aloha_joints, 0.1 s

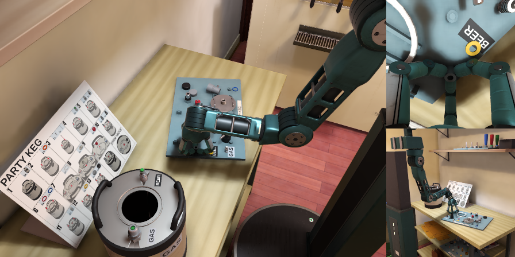R joints -4 10 86 -39 -88 -103, 456 -44 812, -1 0 -100, -26 97 0, 12, tips 0 -15 136, 13 7 136, -11 6 136. Torso joints 743. Base. Camera 321 665 1705, 14 -67 -73, -98 -20 0
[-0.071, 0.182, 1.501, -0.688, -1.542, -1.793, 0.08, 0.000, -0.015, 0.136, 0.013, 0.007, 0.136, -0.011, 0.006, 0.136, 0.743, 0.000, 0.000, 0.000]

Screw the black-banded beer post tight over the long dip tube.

[-0.087, 0.174, 1.511, -0.688, -1.541, -1.784, 0.00, 0.000, -0.001, 0.125, -0.007, -0.003, 0.119, 0.007, -0.003, 0.122, 0.743, 0.000, 0.000, 0.000]
